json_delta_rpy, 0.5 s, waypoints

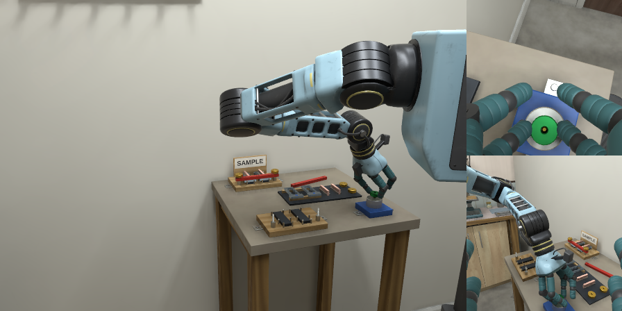R 337 -80 317, 7 100 -7, 100 -7 0, 112, tips 19 -66 131, 19 66 131, -19 66 131, -19 -66 131. L 402 113 70, 34 -41 -85, -77 -64 0, 19, tips 19 18 131, 19 -18 131, -19 -18 131, -19 18 131. Base. Camera -623 359 468, 94 15 -29, 15 -99 -2

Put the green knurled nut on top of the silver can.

{"right": {"position": {"x": 0.4, "y": 0.0, "z": -0.1}}, "left": {"position": {"x": 5.1, "y": 2.0, "z": -2.5}, "rotation": {"roll": 10.4, "pitch": 8.8, "yaw": 15.9}, "grip": 0.29, "thumb": {"thumb_x": 0.0, "thumb_y": 7.0, "thumb_z": 0.0}, "index": {"index_x": 0.0, "index_y": -7.0, "index_z": 0.0}, "middle": {"middle_x": 0.0, "middle_y": -5.8, "middle_z": -0.6}, "ring": {"ring_x": 0.0, "ring_y": 4.0, "ring_z": -1.7}}}
